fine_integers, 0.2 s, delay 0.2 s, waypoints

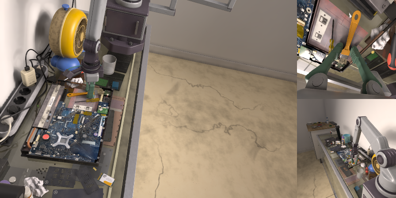R 426 -74 20, 0 0 -100, -94 -35 0, 21. Camera 1096 66 708, -70 10 -70, -6 98 20
42592,-7425,1956,25811,-17842,41,2148

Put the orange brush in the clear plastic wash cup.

41573,-7499,5959,25918,-17681,68,1182
